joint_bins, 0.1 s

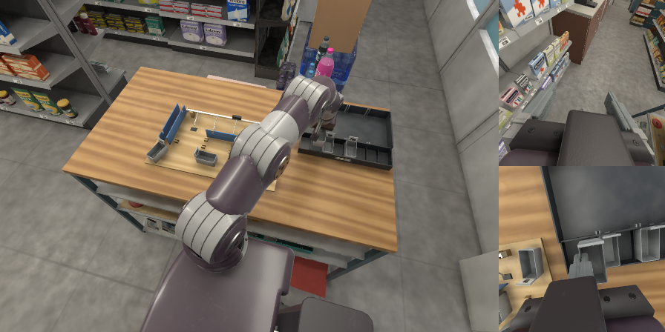R joints 112 69 5 59 10 33 -31, -136 -739 958, 0 -25 -97, -100 -1 0, 2. L joints 64 -5 37 133 -60 -52 15, 336 410 1183, 85 18 -50, 21 -98 0, 94. Torso joints 850. Base. Head -75 58. Camera -44 -68 1711, 14 -51 -85, -97 -26 0

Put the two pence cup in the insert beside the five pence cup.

128 132 128 125 128 127 128 0 128 128 128 128 128 128 128 255 128 128 128 128 128 128
